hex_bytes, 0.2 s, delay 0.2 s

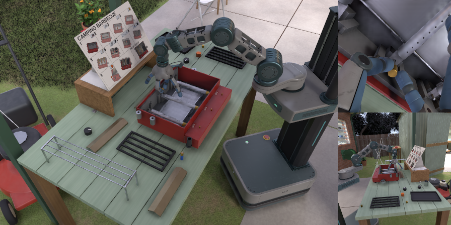R -42 1057 1198, 0 100 0, -51 0 -86, 11, tips 0 -15 157, 102 0 153, 0 15 157, -102 0 153. Base. Camera 1167, -1 72 69, 100 1 0

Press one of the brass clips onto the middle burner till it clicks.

8068088687FA814800FFF8008008008288007E68008008007F08007F8800800800
